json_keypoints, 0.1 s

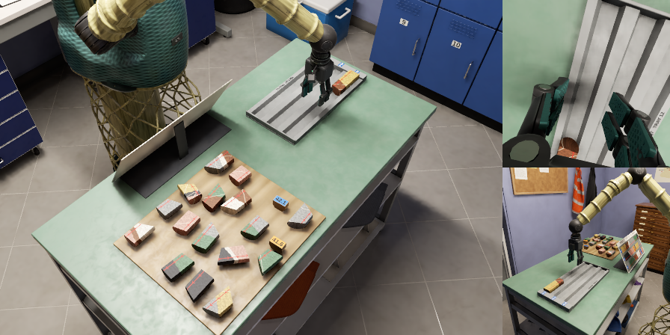R 733 86 105, 0 1 -100, -99 15 0, 59. Base. Camera 1223 -1081 1210, -35 54 -77, 84 54 0
{"arm": {"points": [732.6, 84.9, 224.5, 772.1, 79.4, 104.6, 693.6, 91.7, 104.4]}, "base": [0.0, 0.0, 0.000]}

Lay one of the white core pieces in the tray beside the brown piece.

{"arm": {"points": [719.0, 21.0, 225.3, 758.6, 15.2, 105.4, 680.2, 28.2, 105.2]}}
